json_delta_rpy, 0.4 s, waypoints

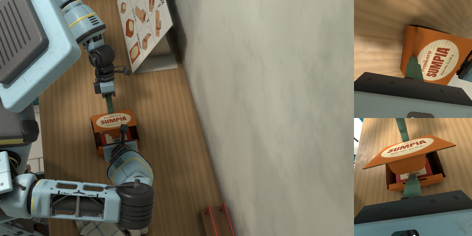R 389 5 847, 5 71 -70, 100 -6 0, 0. L 396 146 849, -2 -54 -84, -6 -84 54, 0. Base. Camera 246 -793 2281, 22 49 -84, 95 -30 7

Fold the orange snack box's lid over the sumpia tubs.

{"right": {"position": {"x": -1.4, "y": -37.3, "z": 12.0}, "rotation": {"roll": -3.6, "pitch": 0.7, "yaw": -0.2}, "grip": 0.01}, "left": {"position": {"x": -0.6, "y": -1.9, "z": -2.0}, "rotation": {"roll": 8.3, "pitch": -0.3, "yaw": 0.0}}, "base": {"forward": -0.4, "left": -0.1, "turn_left": 0.0}}
